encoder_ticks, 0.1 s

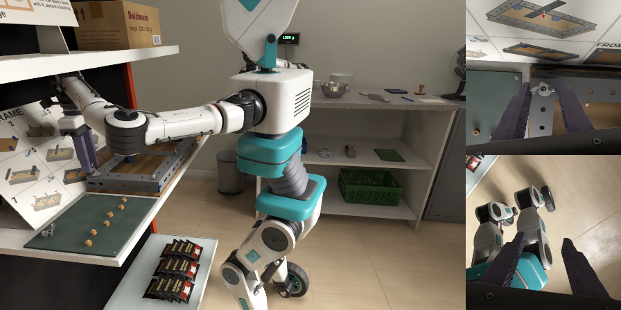R joints 101 81 -74 131 -53 110 -91, 231 -294 107, -26 14 -96, -49 -87 0, 56. L joints 95 72 -78 88 91 -107 49, 444 473 76, 0 0 -100, 55 -83 0, 37. Torso joints 316. Base. Camera -322 892 435, 47 -79 -40, -86 -51 -1
3195,2974,1205,3539,1451,3301,1008,56,3127,2871,1161,3044,3082,834,2606,37,316,0,0,2048

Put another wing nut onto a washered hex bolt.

3195,2974,1205,3539,1451,3301,1008,56,3125,2876,1162,3053,3084,835,2609,28,316,0,0,2048
